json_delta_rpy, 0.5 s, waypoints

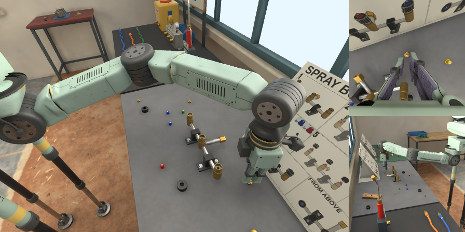R 799 -256 851, 1 0 -100, -26 -97 0, 14. Base. Camera 575 -465 1313, 12 73 -68, 97 -23 -8

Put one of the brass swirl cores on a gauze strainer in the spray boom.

{"arm": {"position": {"x": 0.6, "y": 0.6, "z": -23.4}, "rotation": {"roll": 0.1, "pitch": 0.1, "yaw": 0.0}}, "base": {"forward": -0.1, "left": -0.2, "turn_left": 0.0}}
